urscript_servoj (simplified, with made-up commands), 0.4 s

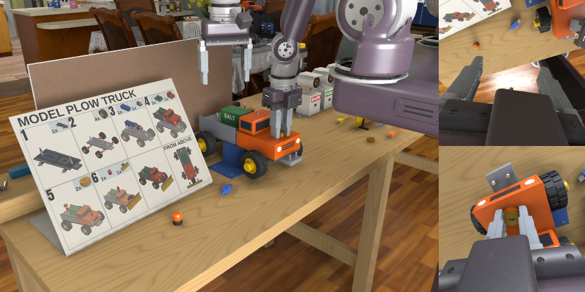R joints -40 40 34 90 -2 16 -125, 351 49 929, 1 0 -100, 25 97 0, 23. L joints 8 -2 41 104 0 36 -37, 375 232 1108, 1 0 -100, -50 -87 -1, 85. Torso joints 845. Base. Camera -260 852 1329, 66 -63 -40, -69 -72 -2
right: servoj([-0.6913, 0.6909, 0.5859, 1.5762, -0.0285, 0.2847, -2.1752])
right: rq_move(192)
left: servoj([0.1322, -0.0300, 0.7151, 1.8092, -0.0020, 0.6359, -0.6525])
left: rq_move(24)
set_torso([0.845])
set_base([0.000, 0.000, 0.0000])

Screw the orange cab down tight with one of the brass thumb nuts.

right: servoj([-0.6895, 0.6793, 0.6021, 1.5734, -0.0127, 0.2793, -1.3338])
right: rq_move(255)
set_base([0.000, 0.000, 0.0002])
